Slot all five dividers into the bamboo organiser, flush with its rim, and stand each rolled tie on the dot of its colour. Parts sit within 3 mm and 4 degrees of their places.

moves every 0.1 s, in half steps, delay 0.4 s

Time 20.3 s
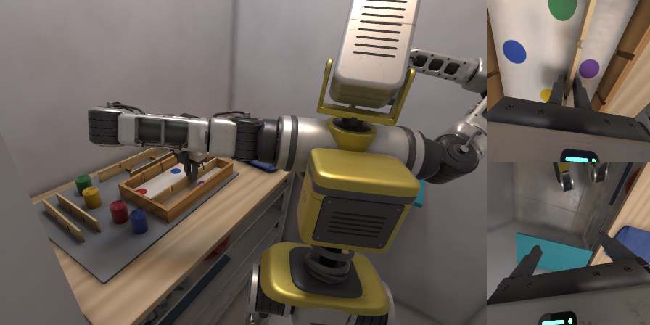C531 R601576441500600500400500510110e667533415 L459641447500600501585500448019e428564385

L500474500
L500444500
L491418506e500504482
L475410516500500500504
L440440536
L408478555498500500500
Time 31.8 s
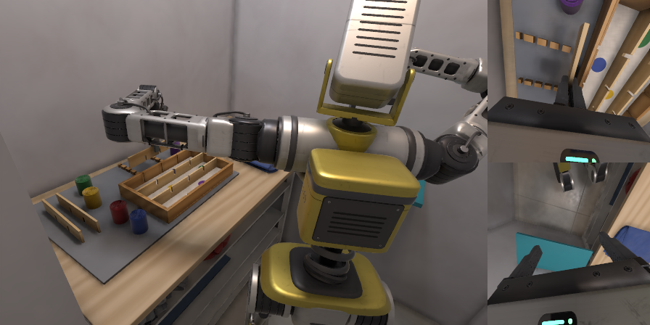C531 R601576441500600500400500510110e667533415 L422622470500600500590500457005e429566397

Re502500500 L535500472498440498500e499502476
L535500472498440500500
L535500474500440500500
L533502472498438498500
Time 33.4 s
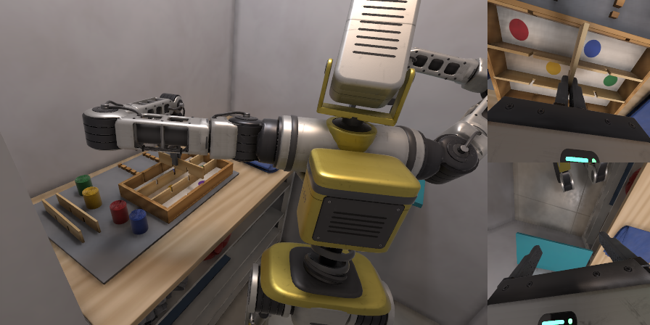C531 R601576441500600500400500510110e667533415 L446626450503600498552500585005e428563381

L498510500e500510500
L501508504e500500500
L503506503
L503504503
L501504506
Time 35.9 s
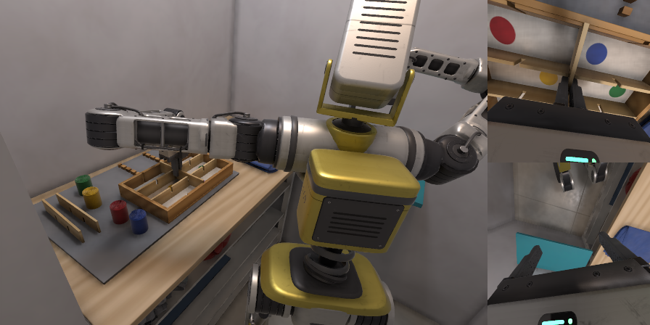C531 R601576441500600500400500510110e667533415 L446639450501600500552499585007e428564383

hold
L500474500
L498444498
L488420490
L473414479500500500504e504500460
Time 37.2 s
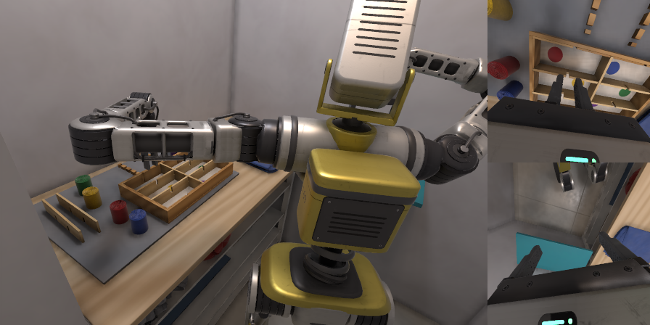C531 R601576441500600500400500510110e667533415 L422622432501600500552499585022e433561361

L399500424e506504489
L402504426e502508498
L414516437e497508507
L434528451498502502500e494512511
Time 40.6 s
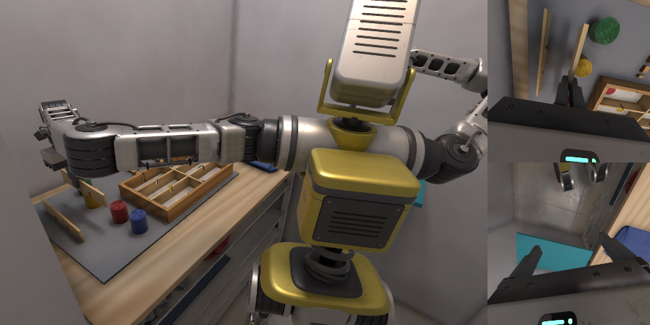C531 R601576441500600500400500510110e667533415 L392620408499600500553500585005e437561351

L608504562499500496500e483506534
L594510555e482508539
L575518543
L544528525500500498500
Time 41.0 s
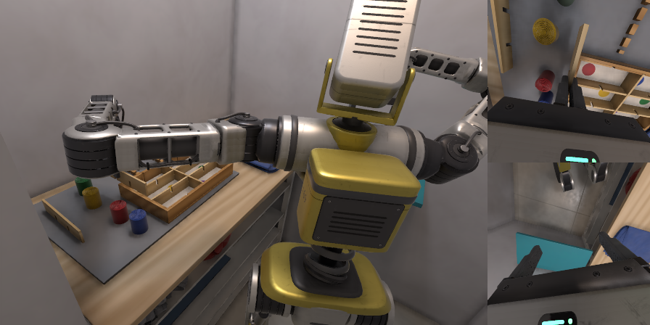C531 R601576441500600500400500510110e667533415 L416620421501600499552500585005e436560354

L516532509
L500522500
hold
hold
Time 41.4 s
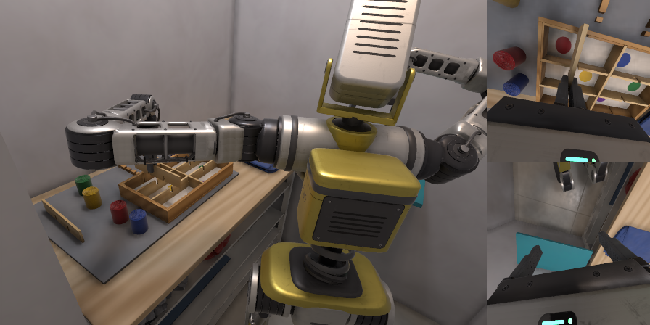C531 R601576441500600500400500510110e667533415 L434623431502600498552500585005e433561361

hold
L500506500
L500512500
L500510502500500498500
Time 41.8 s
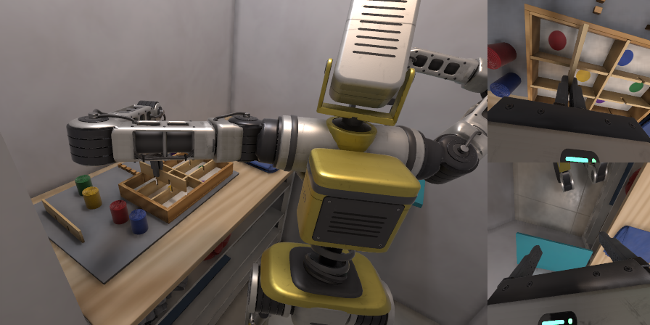C531 R601576441500600500400500510110e667533415 L435626432503600498552500585005e433561361

L501506504
L503506503
L503508505
L501510504500502498500
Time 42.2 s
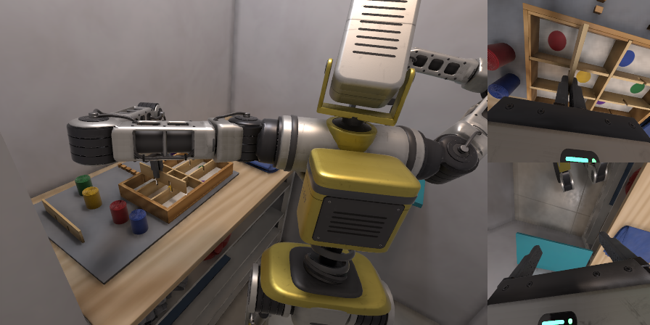C531 R601576441500600500400500510110e667533415 L435628432503600498552500585005e432561362

L497508503
L496504501502500502500
L496504499
L495504497
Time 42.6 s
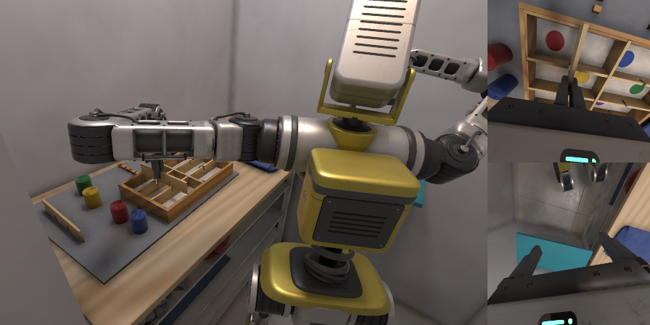C531 R601576442500600500400500510110e667533415 L435629433503600498552500585005e432561363

L495504497500500502500
L498506498501500504500
L500508500501500506500
L500506500
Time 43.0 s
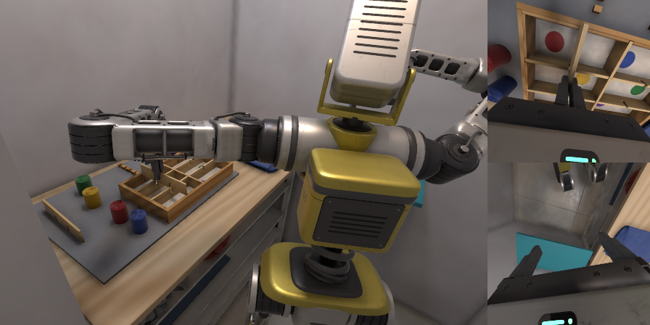C531 R601576441500600500400500510110e667533415 L435630433503600499553499585005e432561362

hold
L500500500
hold
L500504500
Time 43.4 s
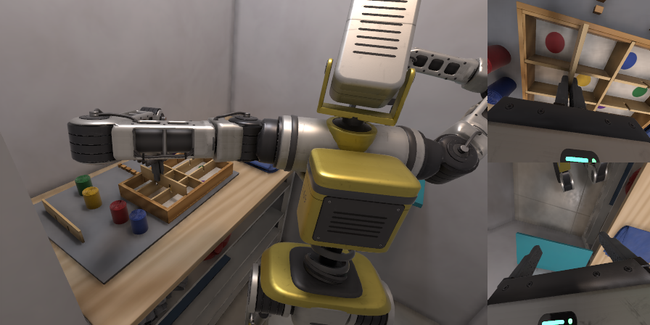C531 R601576441500600500400500510110e667533415 L435632432500600500552500585005e432560362

L500518500
L500534500
L500536500
L500532500502500500513e498508502
L500520500
hold
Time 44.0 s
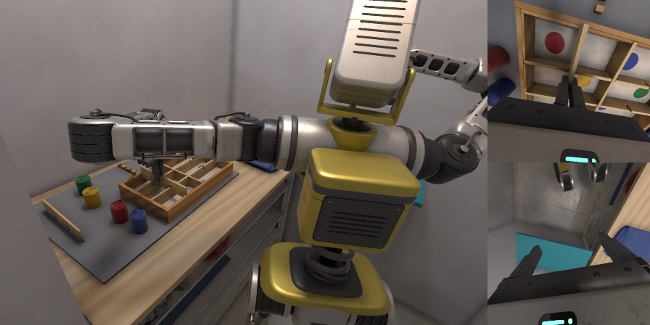C531 R601576441500600500400500510110e667533415 L435634432500600500552500585005e432560363

hold
hold
hold
L500476500
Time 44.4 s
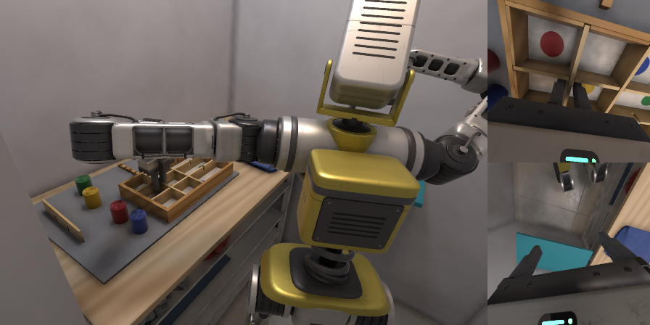C531 R601576441500600500400500510110e667533415 L435640432501600501552499585018e432561364

L500450498
L495426495
L481416488498500500504e509498475
L449440466e515500464
L418474444e521496454
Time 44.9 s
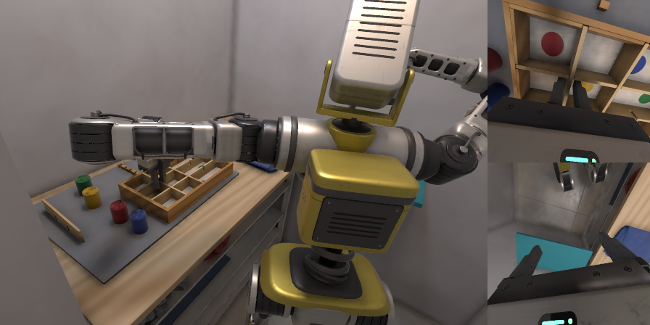C531 R601576441500600500400500510110e667533415 L435635432501600501552499585018e432561362

L404494435500502500500e521498456
L401500434e518502463
L403500433500502500500
L403500433
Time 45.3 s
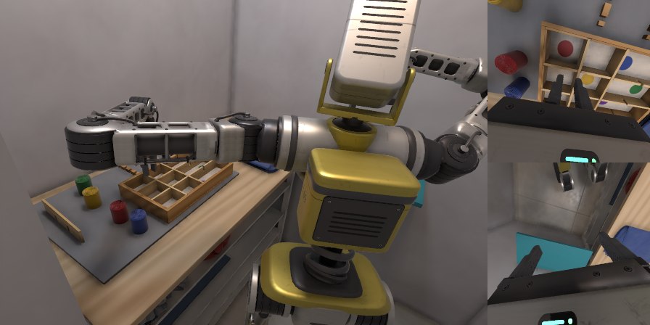C531 R601576441500600500400500510110e667533415 L424622425500600500552500585022e436560354

L401500434500502502500
L402500436e498504502
L404500435498502502500e492508512
L407504439498504502500e486514521
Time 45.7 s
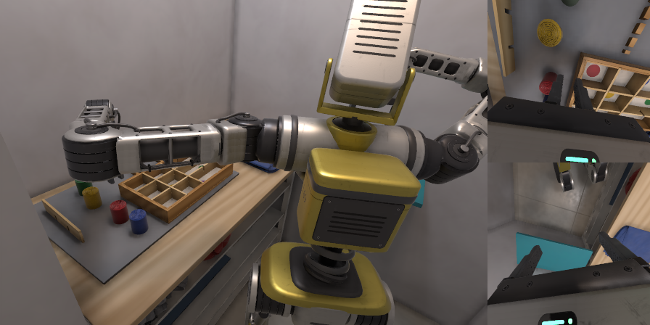C531 R601576441500600500400500510110e667533415 L403622411501600500554499584022e439560349

L423518449
L443532464
L469538482
L491536496
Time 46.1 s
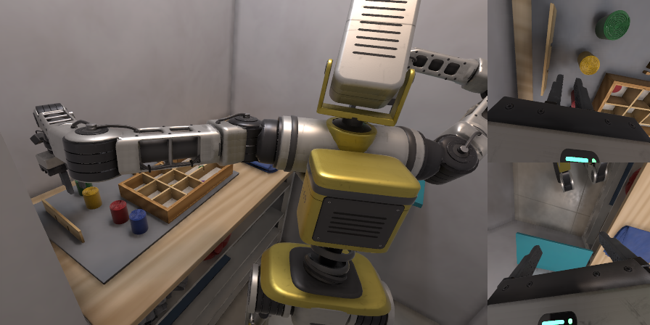C531 R601576441500600500400500510110e667533415 L381622397500600500555499583022e437562351

L498522500
hold
L500500502
hold
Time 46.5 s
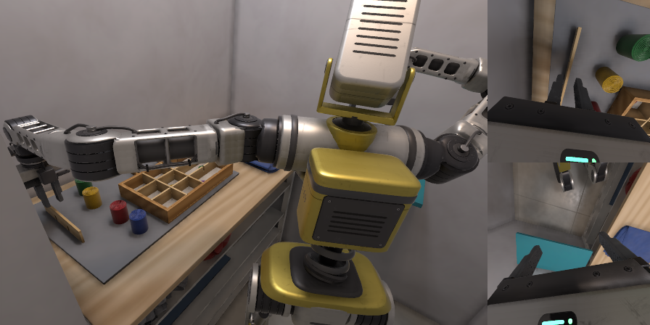C531 R601576441500600500400500510110e667533415 L374630392500600500556500583022e435565355

L500504500
L500522498
L500542500
L498550500
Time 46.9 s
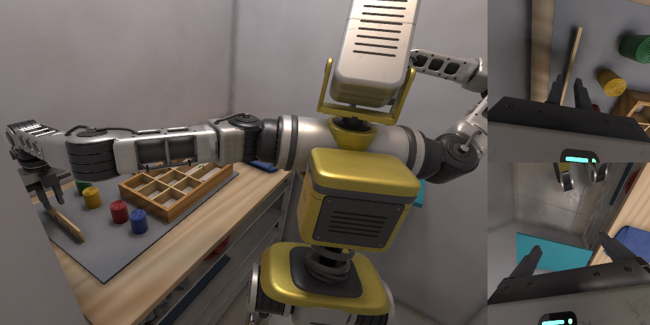C531 R601576441500600500400500510110e667533415 L374630392500600500556500583022e435565355

L498546500
L500528500
hold
hold
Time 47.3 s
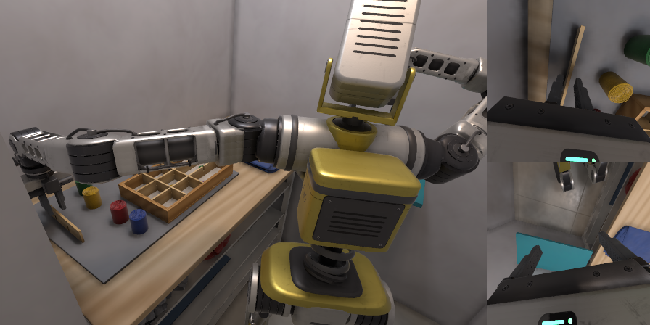C531 R601576441500600500400500510110e667533415 L374638392500600500556500583022e435567356

L500498500500502500478
hold
L500500500
hold
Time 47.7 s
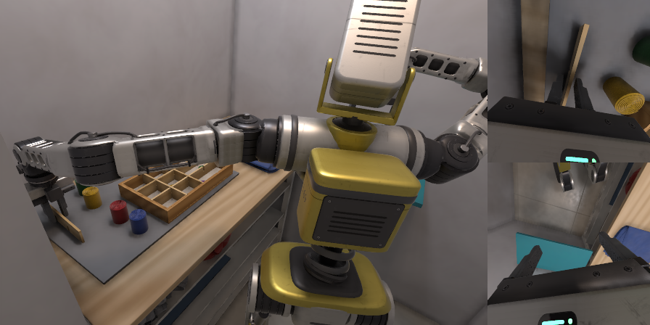C531 R601576441500600500400500510110e667533415 L374642392500600500556500583022e434568357

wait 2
L500474500e503498493
L500442502
L505412503
L515398511
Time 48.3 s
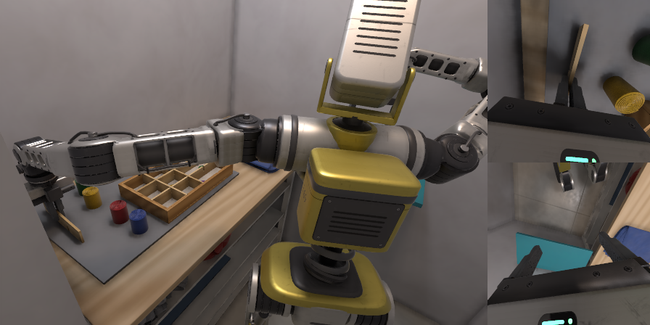C531 R601576441500600500400500510110e667533415 L374642392500600500556500583005e434568357

L546426541500498498500e507474486
L578468573e509486486
L593492588500498498500e505494493
L598498589e497498505
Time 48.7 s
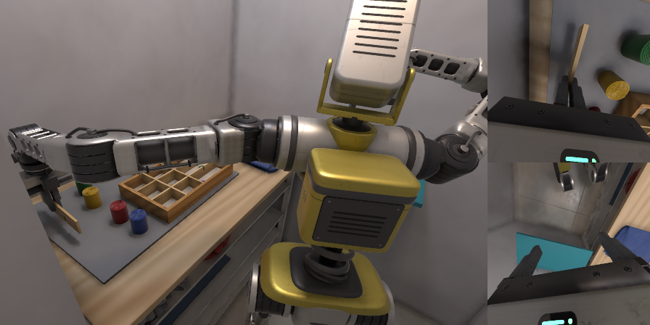C531 R601576441500600500400500510110e667533415 L374627392499600500556500583005e436562354

L598502591500498498500e491500516
L598502591
L598502591500498498500
L598500589
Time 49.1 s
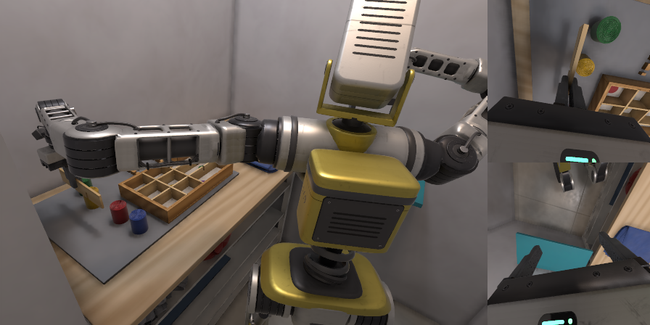C531 R601576441500600500400500510110e667533415 L391620408500600500555500583005e437560352

L596500589e478510558
L596500589502498498500e478514568
L596500589e480514578
L596500589500498498500
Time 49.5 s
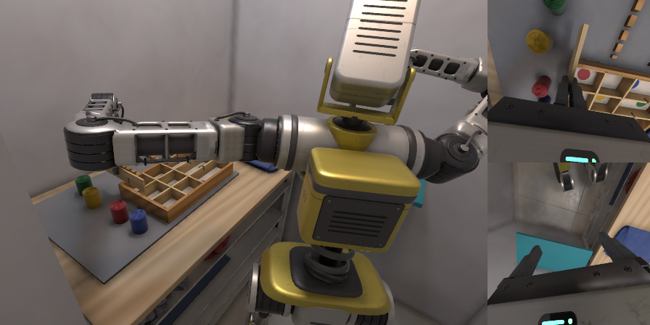C531 R601576441500600500400500510110e667533415 L412620427500600499554501584005e433560361

L598500589
L595500588500498498500
L583508578
L568516565
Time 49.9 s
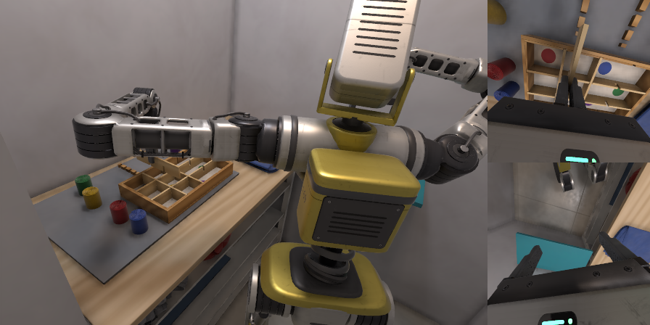C531 R601576441500600500400500510110e667533415 L434620447501600499553500585005e429563378

L541526538
L515532513
L500522500
L498508498500500498500
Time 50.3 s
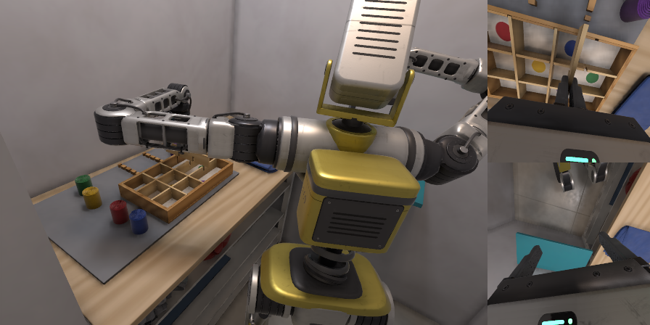C531 R601576442500600500400500510110e667533415 L453621465502600498552500585005e429567399

hold
hold
L500506500
L500510500
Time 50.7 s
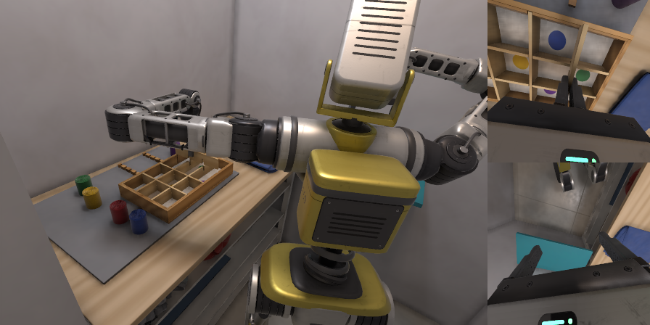C531 R601576441500600500400500510110e667533415 L457626468502600499552500585005e430568401

L500510502
L501506504
L503504503500500498500
L503504503
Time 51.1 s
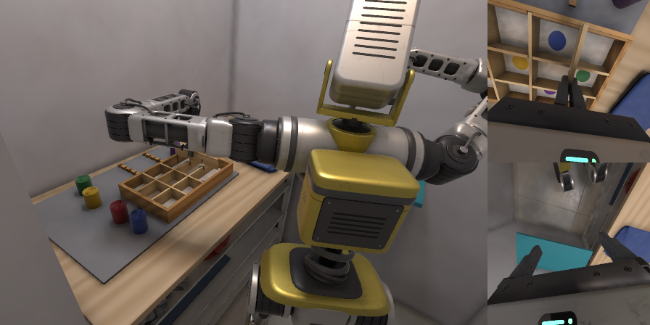C531 R601576441500600500400500510110e667533415 L457627468503600499552500585005e430568401

L499506504500500500500
L497508505500500502500
L496506501
L498504498502500502500
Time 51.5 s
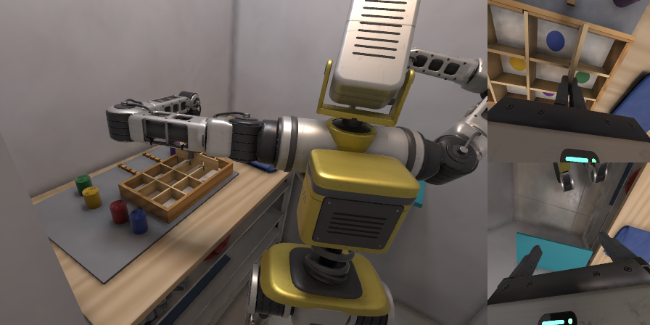C531 R601576441500600500400500510110e667533415 L457628468504600499552499585005e430568402

L495504497
L497504497500500502500
L500506498501500504500
L502508500503500503500
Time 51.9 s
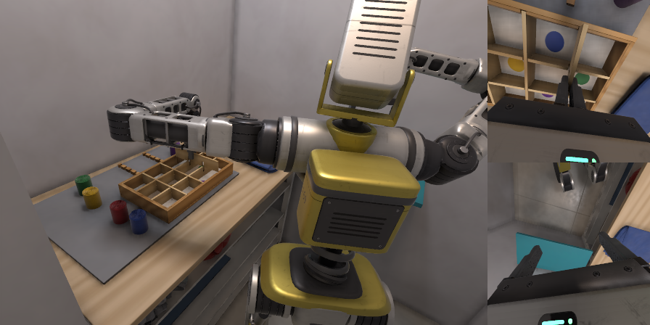C531 R601576441500600500400500510110e667533415 L457630469503600499552500585005e430568402

L502506502
hold
L500500500
hold
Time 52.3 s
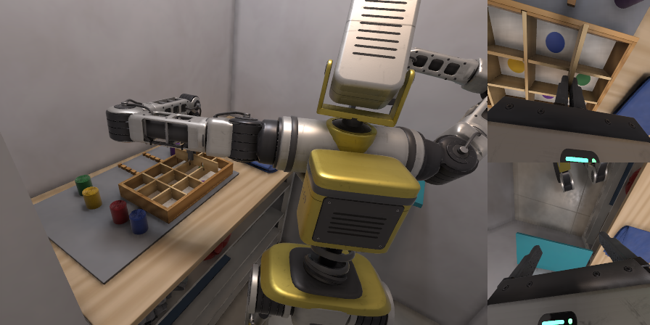C531 R601576441500600500400500510110e667533415 L457631468501600500552500585005e430568402

L500504500
L500518500
L500532500
L500536500
L500532500500500502513
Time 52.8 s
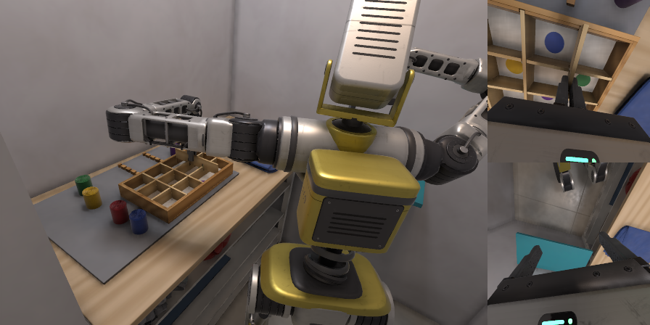C531 R601576441500600500400500510110e667533415 L457631468501600501552499585005e430568402

L500520500
L500506500500500500500
hold
hold
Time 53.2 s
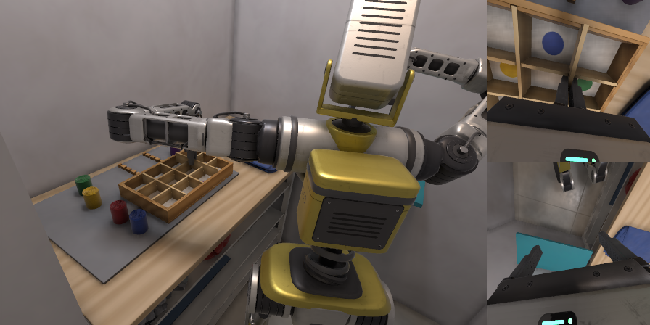C531 R601576441500600500400500510110e667533415 L457638468501600501552499585007e430569403

L500500500
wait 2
L500476500
L500448502
L492422510
L481412525500500500540
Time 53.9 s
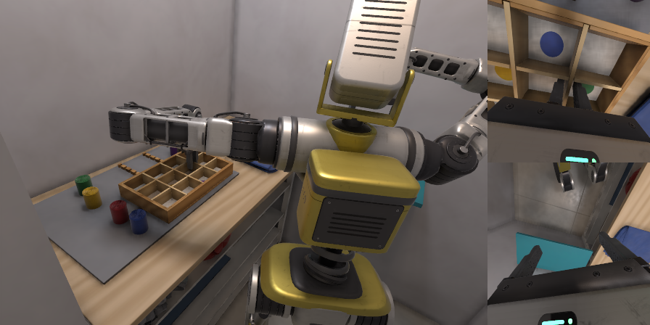C531 R601576441500600500400500510110e667533415 L457640468500600501552499585018e430570403

L458440559500500500540e507496539
L437476588498500500540e517500566
L426496598498500500510
L426500598
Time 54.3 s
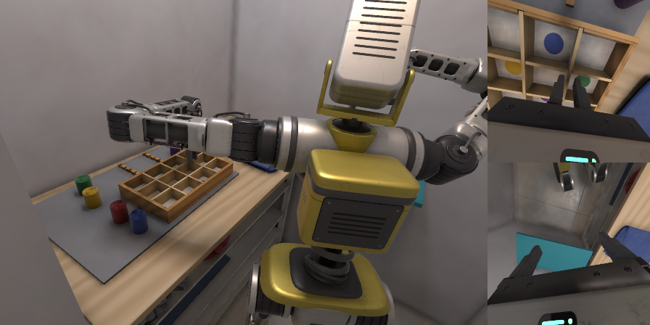C531 R601576441500600500400500510110e667533415 L455627470500600501552499585018e430568403

L432506591
L442514578
L462526551
L482538522
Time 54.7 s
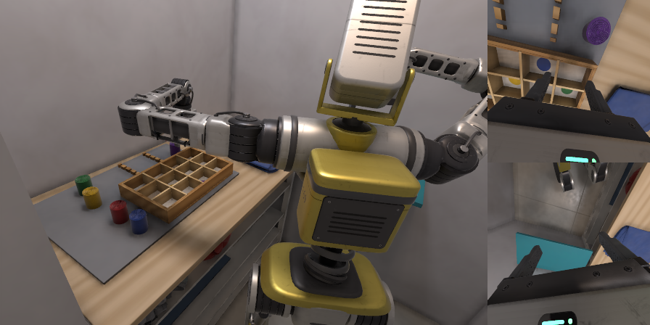C531 R601576442500600500400500510110e667533415 L442621488501600500552500585066e436569419

L493532506
hold
hold
hold
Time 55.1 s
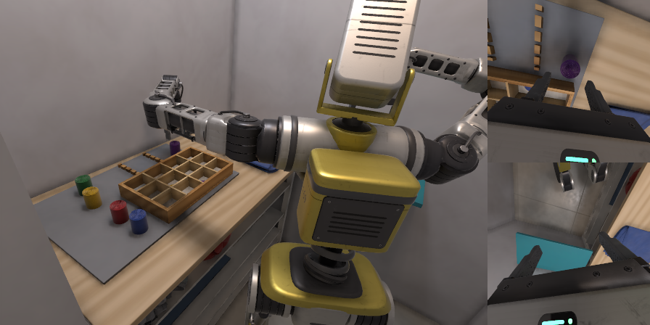C531 R601576442500600500400500510110e667533415 L432625502501600500552500585066e444571432

L500522498
L502542498
L502550500
L500544502
